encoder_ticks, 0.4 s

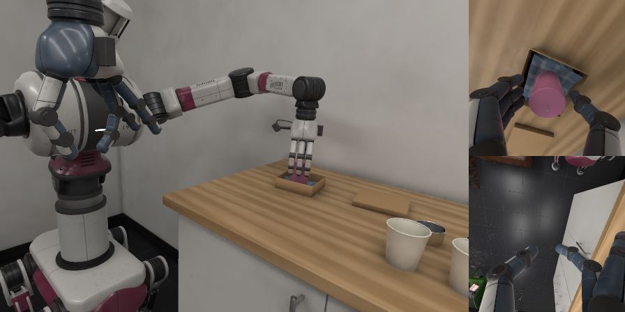R joints 156 16 40 63 -35 -89 -78, 661 -200 224, 0 0 -100, -22 98 0, 29, tips 0 -24 145, 23 103 129, 0 23 146, -23 103 129. L joints 140 52 55 77 -69 -87 -46, 641 427 70, 0 0 -100, -44 90 0, 76, tips 0 48 145, 23 -46 147, 0 -46 147, -23 -46 146. Torso joints 122. Camera 1054 -347 315, -64 72 -25, 74 67 5
3821,2231,2498,2766,1644,1030,1164,29,0,-24,145,23,103,129,0,23,146,-23,103,129,3639,2641,2675,2920,1258,1061,1525,76,0,48,145,23,-46,147,0,-46,147,-23,-46,146,122

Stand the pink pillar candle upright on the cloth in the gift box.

3820,2231,2498,2765,1644,1030,1163,30,0,-25,145,23,102,130,0,23,147,-23,102,129,3660,2631,2683,2899,1268,1027,1516,76,0,48,145,23,-46,146,0,-47,147,-23,-47,147,122
